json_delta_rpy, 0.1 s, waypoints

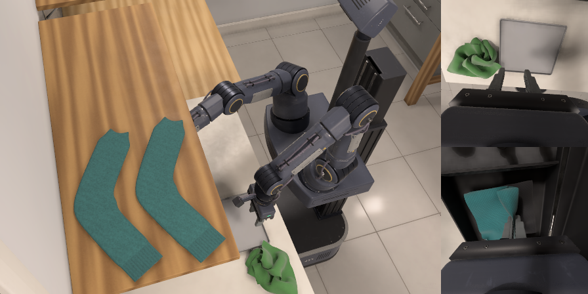R 676 28 45, 12 0 -99, 99 0 12, 4. L 377 286 137, 8 0 -100, 0 -100 0, 42. Base. Camera 724 866 1466, -20 -54 -82, -95 30 3

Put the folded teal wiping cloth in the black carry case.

{"right": {"position": {"x": 7.7, "y": 0.3, "z": -5.9}, "rotation": {"roll": 0.0, "pitch": -0.1, "yaw": 0.1}, "grip": 0.00}, "left": {"position": {"x": -0.7, "y": 0.4, "z": -0.4}}, "base": {"forward": 0.0, "left": -0.3, "turn_left": 0.0}}
